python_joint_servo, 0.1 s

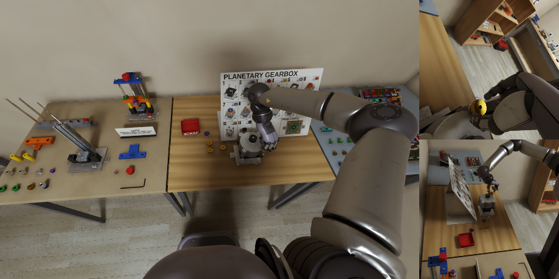R joints 105 43 55 87 112 102 14, 435 -237 135, 0 0 -100, -92 -39 0, 17, tips 13 19 104, 12 61 106, 5 37 60, -9 34 55. Torso joints 809. Base. Camera 122 -7 669, 55 -4 -83, -7 -100 0
arm.servo_j([1.830, 0.750, 0.965, 1.523, 1.959, 1.783, 0.251])
arm.gripper.move(0.017)
arm.move_thumb(0.013, 0.019, 0.104)
arm.move_index(0.012, 0.061, 0.106)
arm.move_middle(0.005, 0.037, 0.060)
arm.move_ring(-0.009, 0.034, 0.055)
torso.move(0.809)
base.move(0.000, 0.000, 0.000)

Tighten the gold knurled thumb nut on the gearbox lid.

arm.servo_j([1.941, 0.736, 0.862, 1.774, 1.662, 1.723, -0.153])
arm.move_index(0.012, 0.060, 0.106)
arm.move_middle(0.005, 0.036, 0.062)
